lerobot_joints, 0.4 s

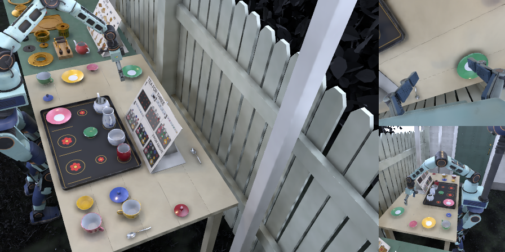R joints -31 57 -29 85 34 38 -2, 634 110 99, 17 -3 -99, 15 99 0, 138. Torso joints 401. Base. Camera 126 -1606 1443, 36 61 -70, 90 -44 9
{"j1.pos": -31.1, "j2.pos": 56.6, "j3.pos": -29.4, "j4.pos": 84.6, "j5.pos": 33.6, "j6.pos": 38.0, "j7.pos": -1.6, "grip.pos": 100, "t1.pos": 401.2, "forward.pos": 0.0, "left.pos": 0.0, "turn_left.pos": 0.0}

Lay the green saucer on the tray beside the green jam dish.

{"j1.pos": -29.5, "j2.pos": 68.4, "j3.pos": -25.5, "j4.pos": 64.1, "j5.pos": 31.4, "j6.pos": 38.7, "j7.pos": -4.6, "grip.pos": 100, "t1.pos": 401.2, "forward.pos": 0.0, "left.pos": -0.2, "turn_left.pos": 0.0}
